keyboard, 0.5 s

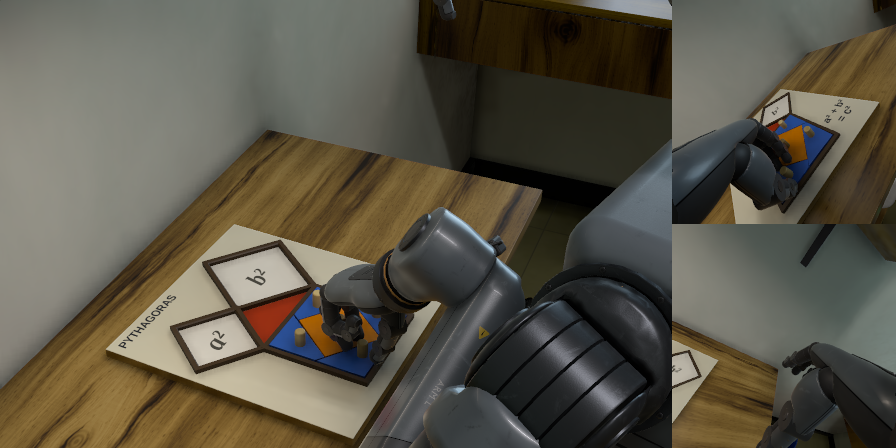R 86 460 1169, 0 100 0, -78 0 63, 96, tips 17 -13 122, 29 106 124, 6 107 125, -18 107 121. L 34 743 859, -2 100 4, 71 4 -71, 21, tips 16 -29 123, 25 -67 124, 6 -65 124, -13 -40 63. Camera 1582, 0 56 83, 100 0 0

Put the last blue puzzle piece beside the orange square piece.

L> r7 w1 ring 0 0 2
